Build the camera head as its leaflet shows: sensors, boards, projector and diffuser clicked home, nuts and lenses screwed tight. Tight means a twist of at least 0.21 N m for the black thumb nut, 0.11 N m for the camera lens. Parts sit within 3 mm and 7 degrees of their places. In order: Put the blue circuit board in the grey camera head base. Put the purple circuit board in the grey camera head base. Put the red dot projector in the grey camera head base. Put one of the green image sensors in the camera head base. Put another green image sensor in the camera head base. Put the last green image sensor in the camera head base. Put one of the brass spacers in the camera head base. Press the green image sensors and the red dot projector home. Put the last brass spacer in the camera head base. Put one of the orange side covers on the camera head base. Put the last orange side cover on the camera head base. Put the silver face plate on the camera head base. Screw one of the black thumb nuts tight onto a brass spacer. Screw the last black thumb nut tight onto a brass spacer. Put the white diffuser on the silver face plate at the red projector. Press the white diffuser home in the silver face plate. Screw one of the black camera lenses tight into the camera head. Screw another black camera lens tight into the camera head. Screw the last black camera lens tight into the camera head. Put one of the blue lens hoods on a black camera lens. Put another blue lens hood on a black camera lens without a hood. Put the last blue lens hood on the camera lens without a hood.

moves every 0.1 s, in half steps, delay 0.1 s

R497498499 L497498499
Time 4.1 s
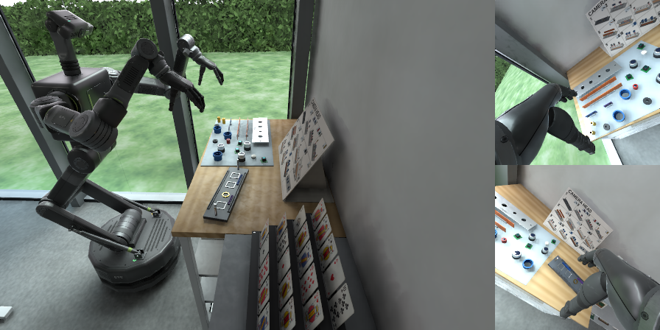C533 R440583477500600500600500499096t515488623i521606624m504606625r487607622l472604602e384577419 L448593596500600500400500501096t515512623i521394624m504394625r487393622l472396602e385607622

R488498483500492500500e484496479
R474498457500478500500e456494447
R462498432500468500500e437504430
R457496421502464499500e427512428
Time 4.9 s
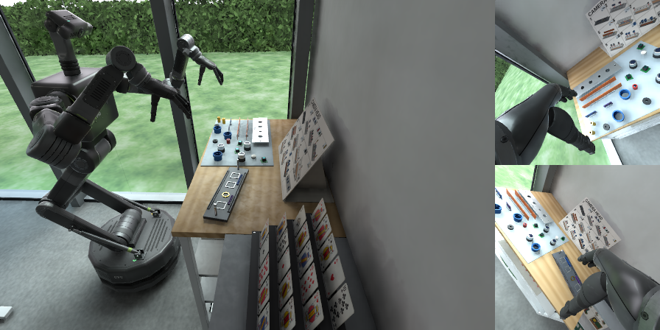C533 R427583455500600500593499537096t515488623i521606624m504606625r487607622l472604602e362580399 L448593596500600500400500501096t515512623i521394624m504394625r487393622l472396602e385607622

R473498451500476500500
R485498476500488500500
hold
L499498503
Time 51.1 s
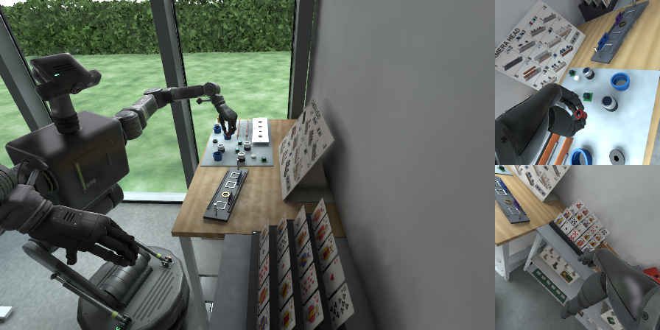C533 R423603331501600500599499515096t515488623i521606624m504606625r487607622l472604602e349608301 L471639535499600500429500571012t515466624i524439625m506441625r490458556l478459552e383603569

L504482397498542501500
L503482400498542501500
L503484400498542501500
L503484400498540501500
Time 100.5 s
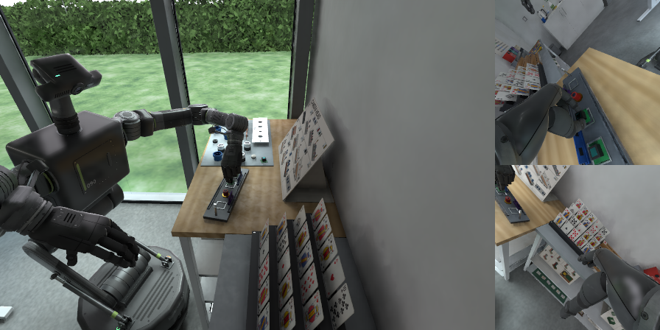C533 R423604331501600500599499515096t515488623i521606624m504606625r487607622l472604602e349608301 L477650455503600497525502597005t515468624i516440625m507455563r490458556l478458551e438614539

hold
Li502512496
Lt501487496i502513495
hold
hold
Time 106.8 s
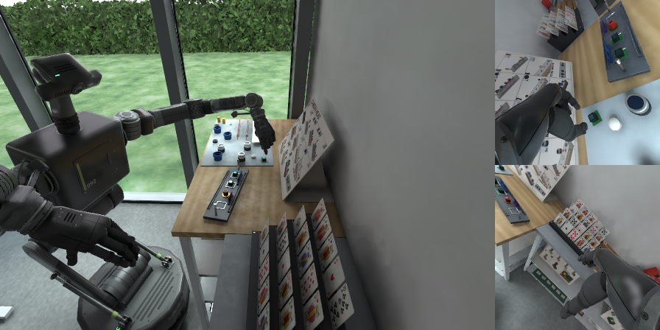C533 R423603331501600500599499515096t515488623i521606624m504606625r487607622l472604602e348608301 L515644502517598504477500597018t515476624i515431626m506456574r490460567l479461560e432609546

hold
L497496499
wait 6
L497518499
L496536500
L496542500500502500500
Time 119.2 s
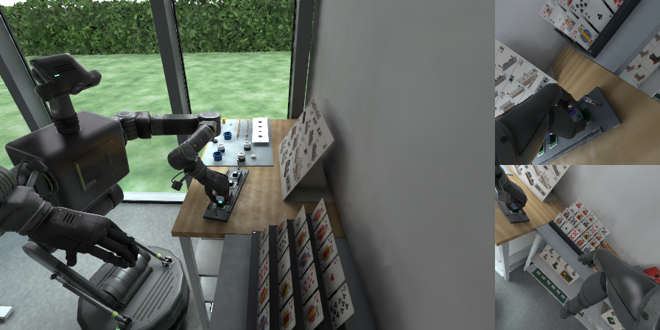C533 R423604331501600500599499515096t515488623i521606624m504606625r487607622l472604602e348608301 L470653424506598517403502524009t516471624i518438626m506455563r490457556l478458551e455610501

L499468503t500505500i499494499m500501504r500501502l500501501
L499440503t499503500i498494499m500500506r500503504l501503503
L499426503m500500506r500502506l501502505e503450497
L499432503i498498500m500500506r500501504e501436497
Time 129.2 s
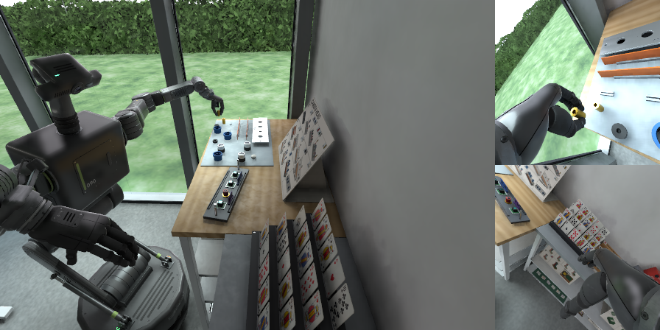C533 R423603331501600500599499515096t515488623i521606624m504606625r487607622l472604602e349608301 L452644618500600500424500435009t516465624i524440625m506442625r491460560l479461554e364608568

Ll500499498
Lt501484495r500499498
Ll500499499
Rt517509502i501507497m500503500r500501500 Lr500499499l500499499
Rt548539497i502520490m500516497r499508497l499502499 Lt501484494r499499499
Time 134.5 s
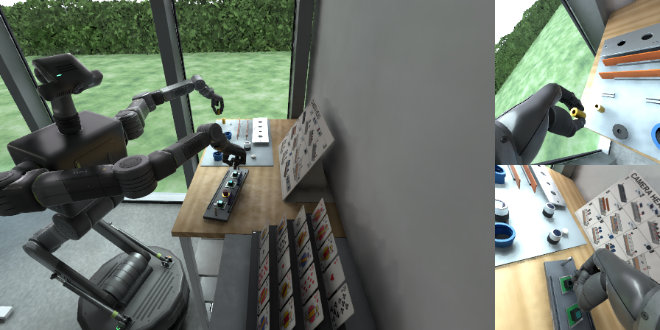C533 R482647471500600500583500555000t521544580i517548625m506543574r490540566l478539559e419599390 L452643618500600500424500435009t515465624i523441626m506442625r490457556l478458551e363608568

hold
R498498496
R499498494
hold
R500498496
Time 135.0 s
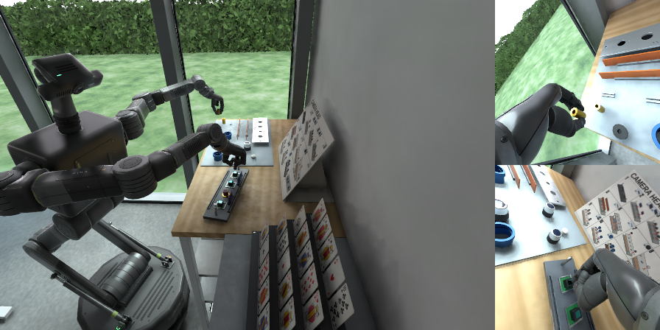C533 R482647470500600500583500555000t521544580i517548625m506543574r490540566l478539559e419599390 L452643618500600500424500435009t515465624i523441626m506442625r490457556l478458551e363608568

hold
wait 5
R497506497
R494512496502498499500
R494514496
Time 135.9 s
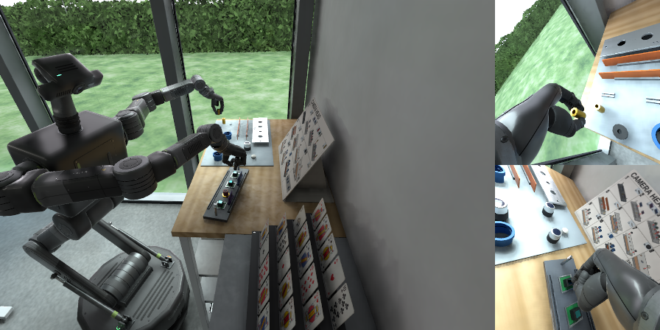C533 R482648470500600500583500555000t521544580i517548625m506543574r490540566l478539559e419599389 L452643618500600500424500435009t515465624i523441626m506442625r490457556l478458551e363608568

R497510497
R499506498
R499504498
hold
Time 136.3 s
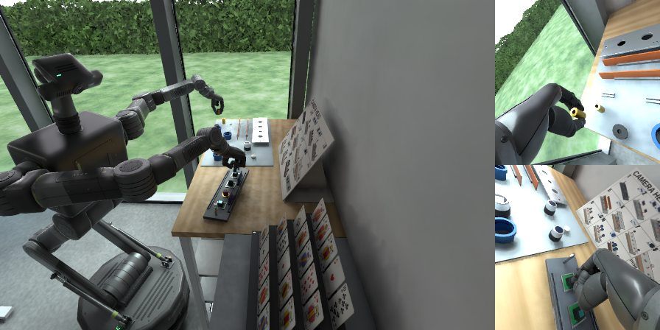C533 R482650470500600500583500556000t521544580i517548624m506543574r490540566l478539559e419600389 L452643618500600500424500435009t515465624i523441626m506442625r490457556l478458551e363608568

hold
R499504498
R499506498
R497508499
R497508497
R497510497
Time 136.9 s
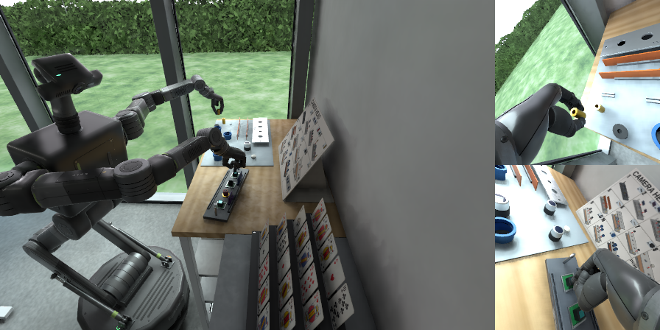C533 R482650470501600501583499556000t521544580i517547624m506543574r490540566l478539559e419601389 L452643618500600500424500435009t515465624i523441626m506442625r490457556l478458551e363608568

hold
hold
R497512497i500501500 Lt501482493
R497516497
Ri500502501
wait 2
Ri499503501
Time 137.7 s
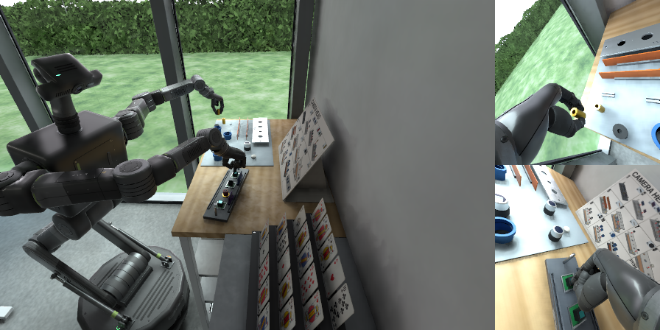C533 R482650470501600501583499556000t521544580i517547624m506543574r490540566l478539559e419601389 L452643618500600500424500435009t515465624i523441626m506442625r490457556l478458551e364608568

hold
Ri499504501
hold
R497510497
R497500497
R497488497i499505502
R497476499i499505502
R499472498i500502500
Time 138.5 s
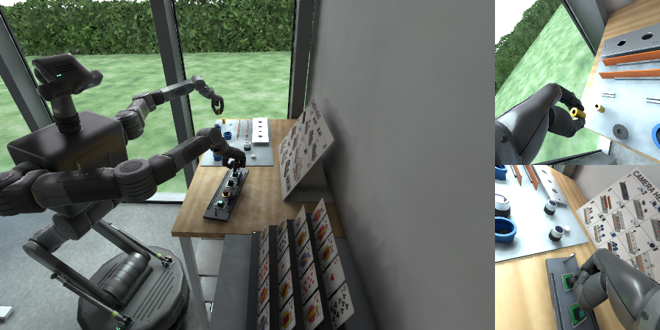C533 R481649470500600500583500556000t521544580i517550625m506543574r490540566l478539559e419599389 L452644618500600500424500435009t515465624i523441626m506442625r490457556l478458551e364608568

R498482496i500498499
Ri500498499
R499498498i500502501
Ri500502501
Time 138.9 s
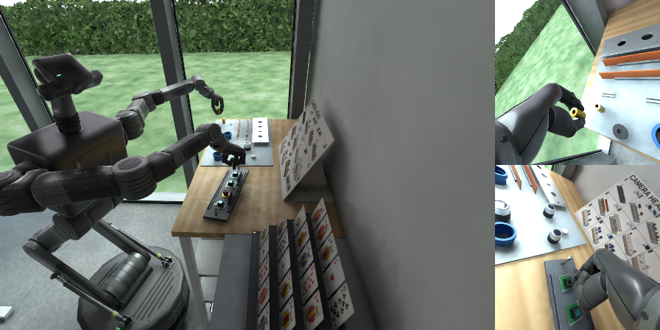C533 R481646470500600500583500556000t521544580i518546624m506543574r490540566l478539559e419598389 L452643618500600500424500435009t515465624i523441626m506442625r490457556l478458551e363608568

hold
hold
R493496475
R487494451
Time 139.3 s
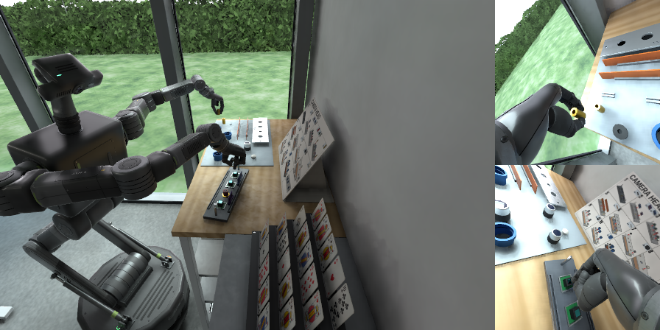C533 R481646470500600500583500556000t521544580i518548625m506543574r490540566l478539559e419598387 L452643618500600500424500435009t515465624i523441626m506442625r490457556l478458551e363608568

R484494430
R481498430
R486512445 Lt501482494i498514495
R491524465
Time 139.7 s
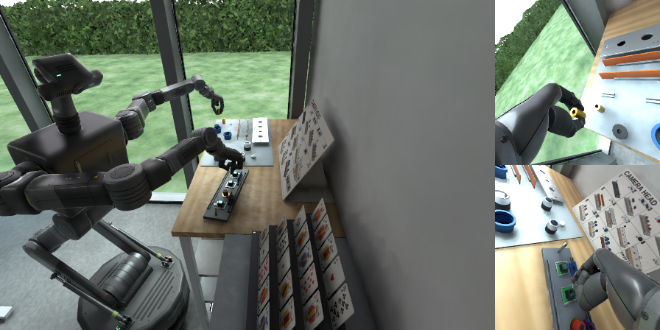C533 R478646457500600500583499556000t521544580i518548625m506543574r490540566l478539559e419597373 L452643618500600500424500435009t515465624i523441626m506442625r490457556l478458551e363608568

R494526483
R499518492
R499514498
R499512498
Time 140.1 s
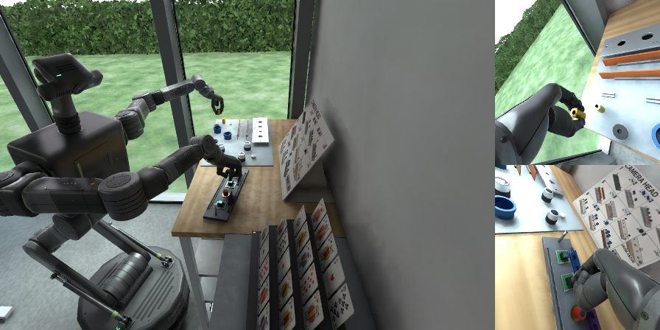C533 R478650454500600501583499556000t521544580i518547624m506543574r490540566l478539559e418599371 L452643618500600500424500435009t514466624i524442625m506443625r490457556l478458551e364608568

hold
R497512497
Ri499502501 Lt503481493
hold
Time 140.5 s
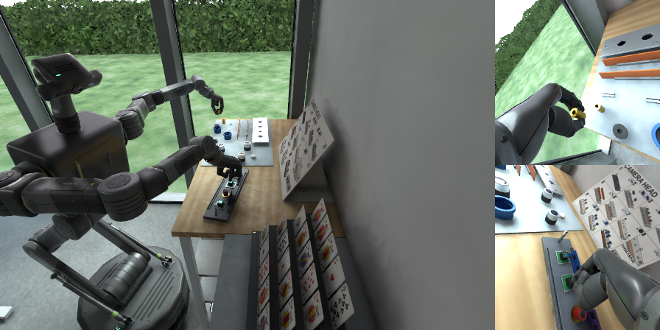C533 R478650455501600501583499556000t521544580i518547624m506543574r490540566l478539559e418600371 L452643618500600500424500435009t514466624i524442625m506443625r490457556l478458551e364608568

hold
R497488493i499503501
R494468483
R489466457
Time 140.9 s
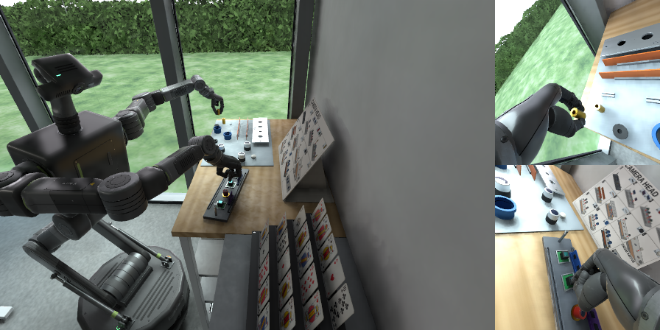C533 R477648453500600500583500556000t521544580i517549625m506543574r490540566l478539559e418598370 L452644618500600500424500435009t514466624i524442625m506443625r490457556l478458551e364608568

R481482430i500499500
R480502423
R484514437
R491518465
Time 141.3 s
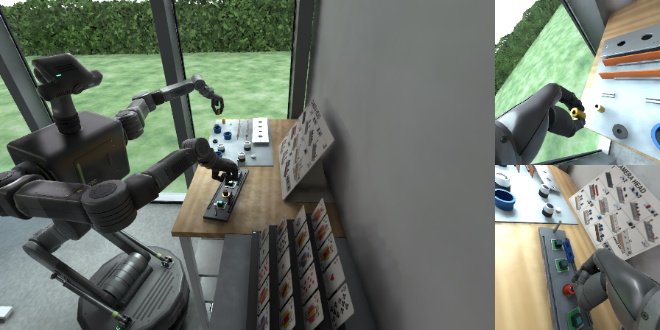C533 R474647440500600501583499556000t521544580i517548624m506543574r490540566l478539559e415597357 L452643618500600500424500435009t514466624i524442625m506443625r490457556l478458551e363608568

R496516486
R499512498
R499512498
R497514497
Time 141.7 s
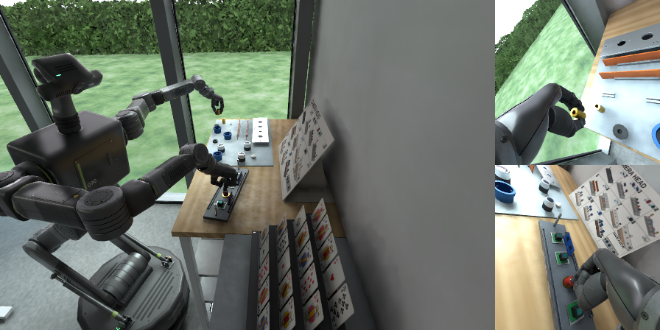C533 R474649439501600501583499556000t521544580i517546624m506543574r490540566l478539559e415598355 L452643618500600500424500435009t514466624i524442625m506443625r490457556l478458551e364608568

hold
hold
R494494487
R493478475 Lt504481493i497514494m500507497
R488474449i500501500
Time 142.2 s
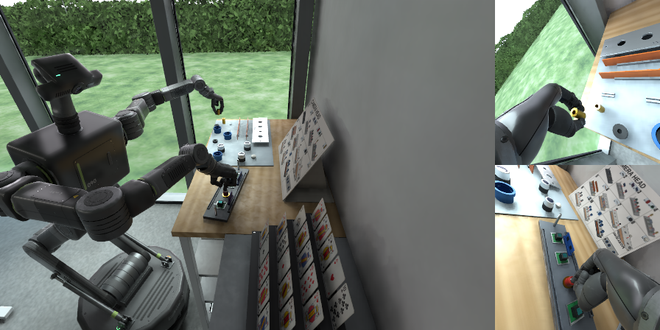C533 R473648438500600500583500556000t521544580i517548625m506543574r490540566l478539559e414598353 L452644618500600500424500435009t515466624i524442625m506443625r490457556l478458551e364608568

R482486431i500501500
R483508433i500501500
R487524453i500499500
R494526477i500499500
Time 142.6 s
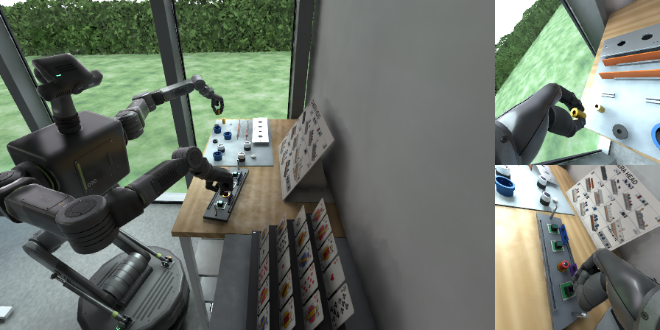C533 R470647426500600500583499556000t521544580i517549624m506543574r490540566l478539559e409598343 L452643618500600500424500435009t516466624i524442625m506443625r490457556l478458551e364608568

R498518490i500499500
R497514499
R497512499
R497514497
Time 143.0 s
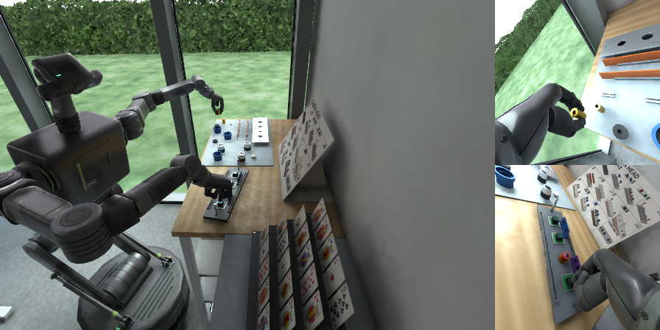C533 R470650424501600501583499556000t521544580i517547624m506543574r490540566l478539559e409600342 L452643618500600500424500435009t516466624i524442625m506443625r490457556l478458551e364608568

hold
Ri500502500
hold
hold
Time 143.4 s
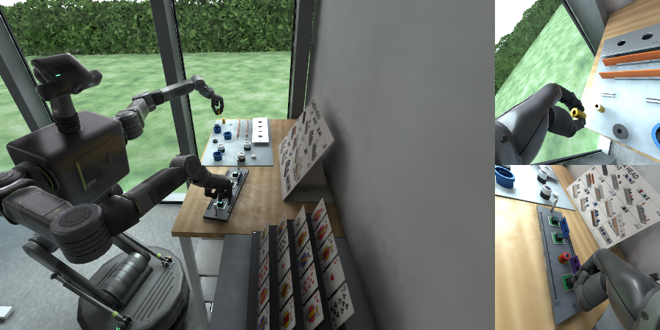C533 R470650424501600501583499556000t521544580i518546624m506543574r490540566l478539559e409600342 L452643618500600500424500435009t516466624i524442625m506443625r490457556l478458551e364608568

Ri500502501
Ri500502501
R494496496i499503501
R491470495i499503501
R489438494
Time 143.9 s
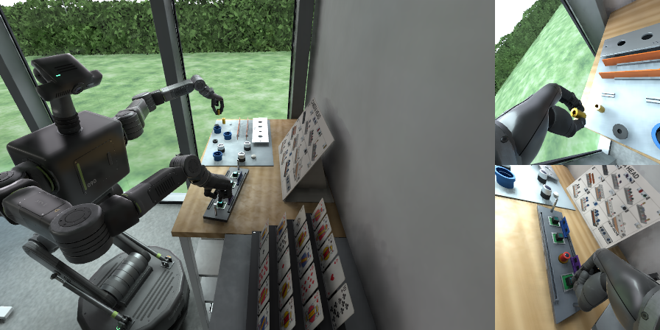C533 R469648424500600500583500556000t521544580i517549625m506543574r490540566l478539559e408599341 L452643618500600500424500435009t516466624i524442625m506443625r490457556l478458551e364608568

R488416492i500499500
R478420481500504500500
R466432463500508500500
R448450440500512500500
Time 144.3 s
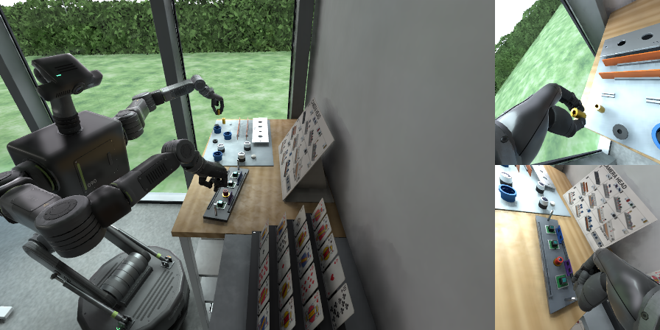C533 R465634421500600500584500554000t521544580i517548625m506543574r490540566l478539559e405590338 L452643618500600500424500435009t516466624i524442625m506443625r490457556l478458551e364608568

R435468420501514502500
R428482410501516502500
R427488408499518503500
R427488408498518501500
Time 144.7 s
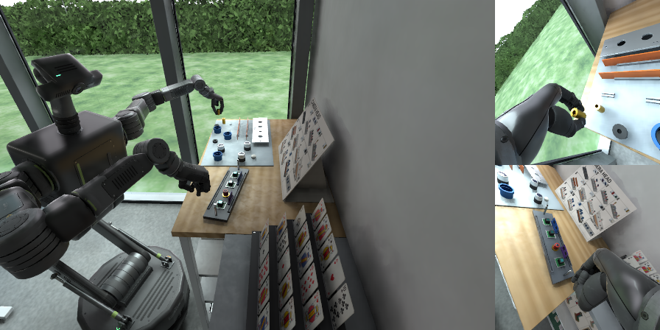C533 R451629404500600501590500544000t521544580i517548625m506543574r490540566l478539559e392588323 L452643618500600500424500435009t516466624i524442625m506443625r490457556l478458551e364608568

R427486408498518501500
R425486409501518502500
R427488408501518502500e398498441
R427488408501518502500
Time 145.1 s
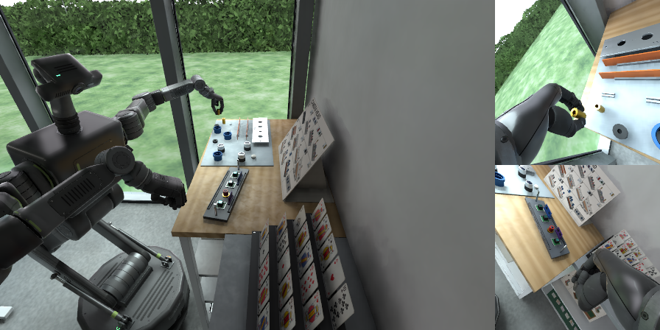C533 R437626386501600501595499532000t521544580i517548625m506543574r490540566l478539559e373588310 L452643618500600500424500435009t516466624i524442625m506443625r490457556l478458551e364608568

R426488406499518503500 Lt502480493m500506498
R427488408499518503500
R426486406498518501500
R426488406498518501500
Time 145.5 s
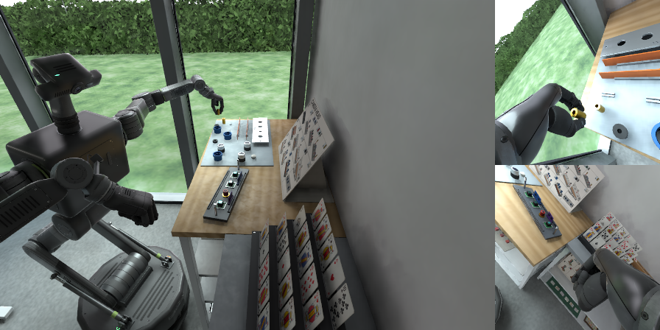C533 R422624368500600500598500520000t521544580i517548625m506543574r490540566l478539559e349591302 L452643618500600500424500435009t515466624i524442625m506443626r490457556l478458551e364608568

R426488406501518502500
R426488406501520502500
R429488407499518503500
R433488412498518501500
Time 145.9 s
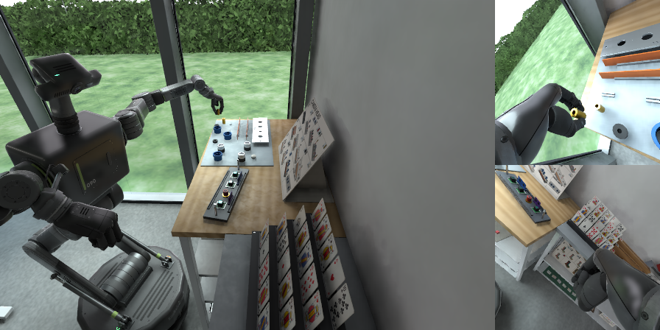C533 R406621350500600500600500507000t521544580i517548625m506543574r490540566l478539559e323598301 L452643618500600500424500435009t515466624i524442625m506443626r490457556l478458551e364608568

R439488420500516500500
R455492439501512502500
R479496468
hold
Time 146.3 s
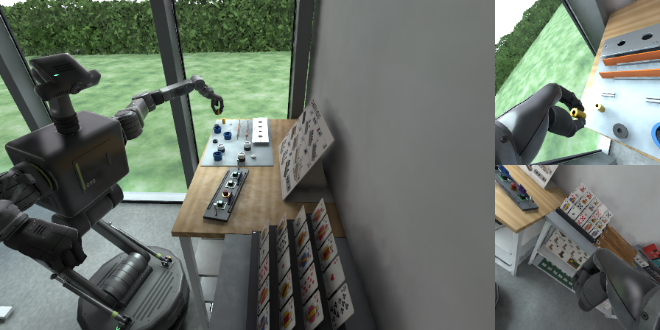C533 R397619338500600501600500499000t521544580i517548625m506543574r490540566l478539559e308602305 L451643618500600500424500435009t515466624i524442625m506443626r490457556l478458551e364608568

hold
hold
hold
hold
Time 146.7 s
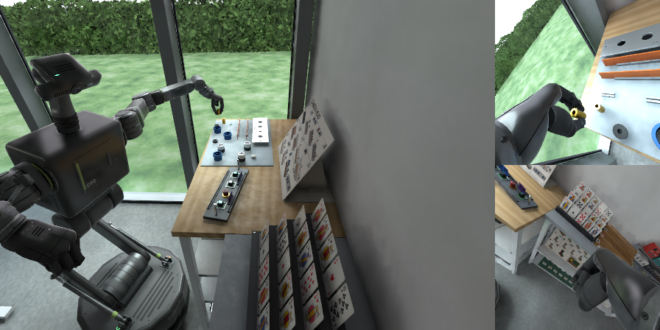C533 R397619338500600500600500499000t521544580i517548625m506543574r490540566l478539559e309602305 L452643618500600500424500435009t515466624i524442625m506443626r490457556l478458551e364608568

R502502499
R504502498
hold
R503500497
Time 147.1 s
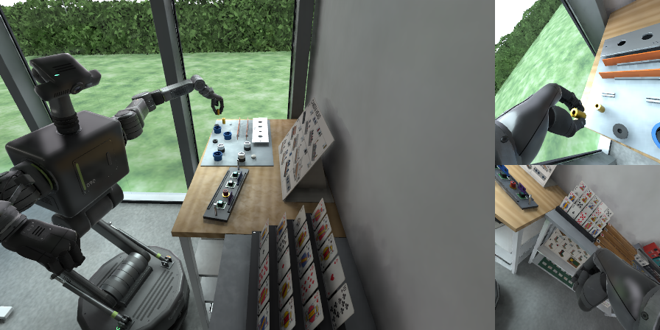C533 R397620338500600500600500499000t521544580i517548625m506543574r490540566l478539559e309602305 L452643618500600500424500435009t515466624i524442625m506443626r490457556l478458551e364608568

hold
hold
L508492465500504500500
L518488433500508500500
L525486405502510499500
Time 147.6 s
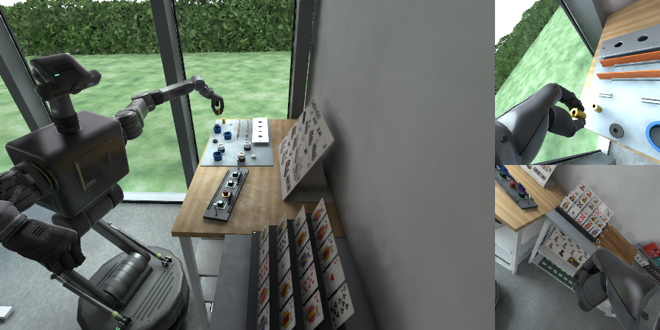C533 R397620339500600500600500499000t521544580i517548625m506543574r490540566l478539559e309602305 L453642612500600500423500437009t515466624i524442625m506443626r490457556l478458551e362608568

L527488395502510499500e490504498
L528488388500512500500
L528490388500512500500
L530490387500512500500
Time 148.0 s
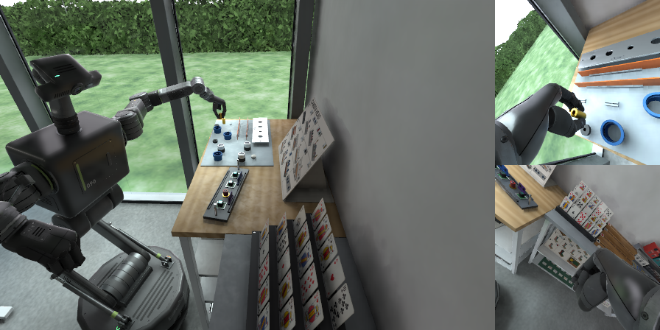C533 R397620338500600500600500499000t521544580i517548625m506543574r490540566l478539559e309602305 L458640591501600501418501443009t515466624i524442625m506443626r490457556l478458551e361608568

L529492390500512500500
L531492389500514500500e524500504
L530492387500514500500e533500505
L528492388500512500500e537498505
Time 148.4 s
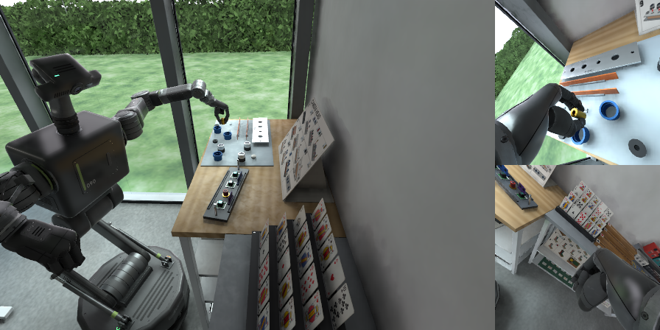C533 R397619338500600500600500499000t521544580i517548625m506543574r490540566l478539559e309602305 L464639569501600502413502450009t515466624i524442625m506443626r490457556l478458551e365607568

L529492390500512500500e542492505
L529492390500512500500e554496504
L531492389500512500500t503480493m500507496
L529492390500512500500
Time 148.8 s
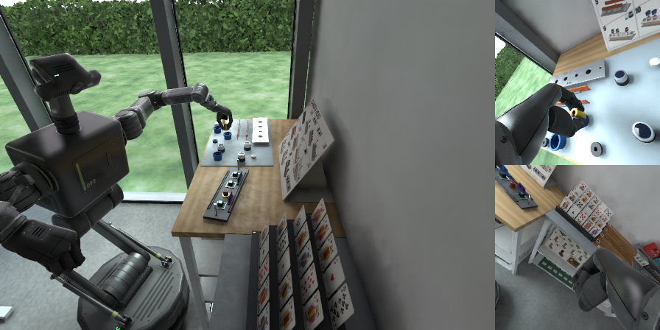C533 R397620338500600500600500499000t521544580i517548625m506543574r490540566l478539559e309601305 L469638547502600502410503457009t515466624i524442625m506443626r490457556l478458551e376606569

L529494390500514500500
L528492388500514500500
L529492390500512500500
L528492388500512500500
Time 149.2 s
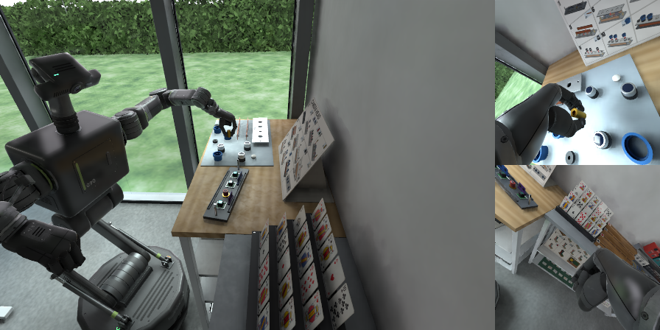C533 R397620338500600500600500499000t521544580i517548625m506543574r490540566l478539559e309602305 L474637525502600502406503466009t515466624i524442625m507443625r490457556l478458551e391603567

L528492388499512498500
L528492388499512498500
L527494391500512500500
L529494390500512500500
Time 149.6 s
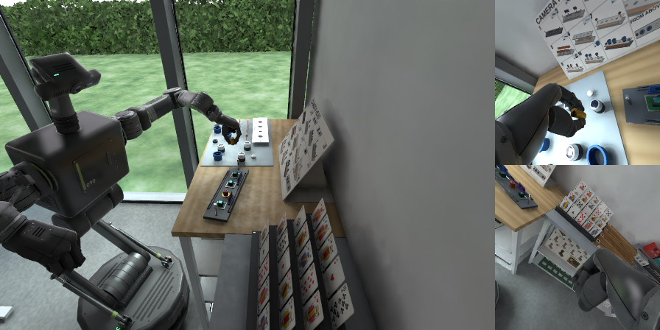C533 R397620338500600500600500499000t521544580i517548625m506543574r490540566l478539559e309602305 L480635502503600502404503474009t515466624i524442625m507443625r490457556l478458551e411601561

L528498393500512500500
L522510409499510498500
L516520433499508498500e551496462
L508516465
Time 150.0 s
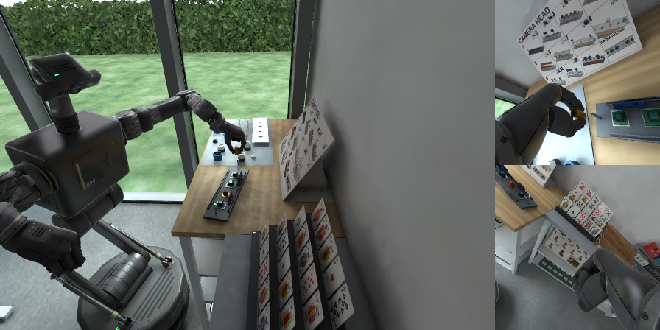C533 R398620338500600501600500499000t521544580i517548625m506543574r490540566l478539559e309602305 L484638484503600502402504480009t515466624i524442625m507443625r490457556l478458551e426601551

L503504488
hold
hold
hold
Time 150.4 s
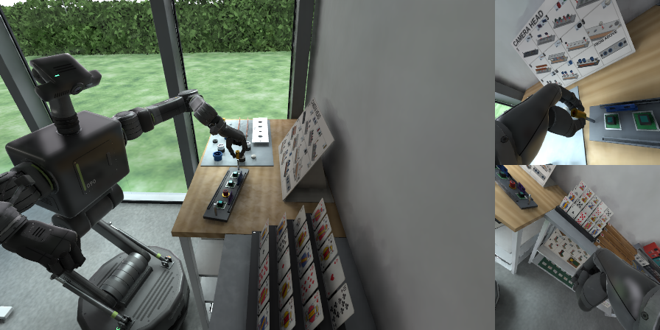C533 R398620338500600501600500499000t521544580i517548625m506543574r490540566l478539559e309602305 L485638482504600501402504481009t515466624i524442625m507443625r490457556l478458551e428601550

hold
L498500501
L499500503
L499500503
Lt504480493m499506497
hold
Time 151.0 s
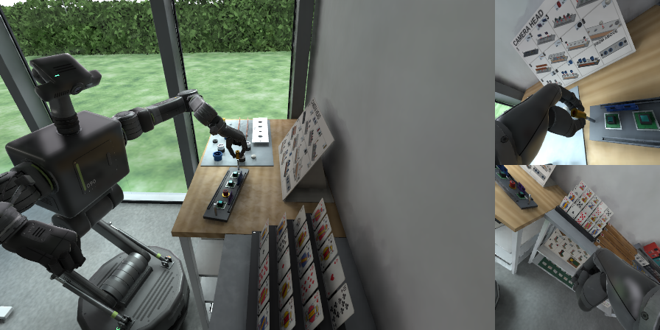C533 R398620338500600501600500499000t521544580i517548625m506543574r490540566l478539559e309602305 L485639483504600501402504481009t515466624i524442625m507443625r490457556l478458551e427601550

hold
hold
hold
hold
